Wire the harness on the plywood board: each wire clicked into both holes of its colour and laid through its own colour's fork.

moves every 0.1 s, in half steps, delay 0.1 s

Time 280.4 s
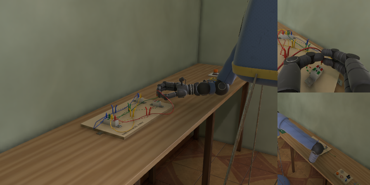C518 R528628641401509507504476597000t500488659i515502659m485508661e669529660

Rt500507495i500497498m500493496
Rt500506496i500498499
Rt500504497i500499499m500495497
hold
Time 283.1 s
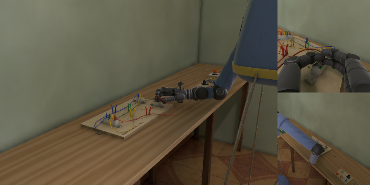C518 R527634643401508507505484599000t500489659i515502659m485509661e665535658

R502512496
R503514495t500514490m500485492
R503516495
hold
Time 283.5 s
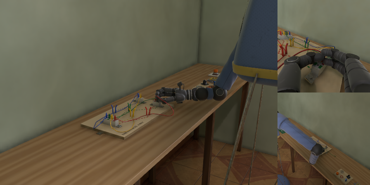C518 R526635643401508507506484599000t500489659i515502659m485508661e665535658

hold
hold
R506506495t500513491i500493495m500487493
R506500495t500505495i500502498m500496496
Rt500495498i500512500m500505498
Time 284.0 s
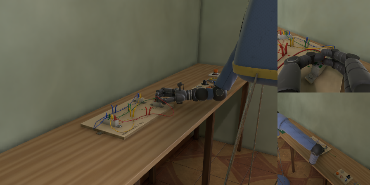C518 R526635643401508507506484599000t500490659i515502659m485508661e665536658

R507498496499500499500t500492500i500515501m500508499
R524492494493500498500t500491501i500516503m500509500e514482507
R536480495488500495500t500494501i500514504
R524460494485502495500t500498500i500508502m500502500
